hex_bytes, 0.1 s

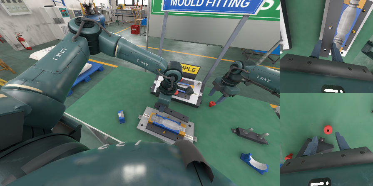R 449 423 370, 0 100 1, 11 1 -99, 54. L 115 392 281, 0 100 1, -41 1 -91, 30. Base. Head 24 46. Camera 496, 0 72 70, 100 0 0

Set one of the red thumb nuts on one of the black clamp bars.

82481E8508008008008127F480483C7F1812805D4B800800800800800
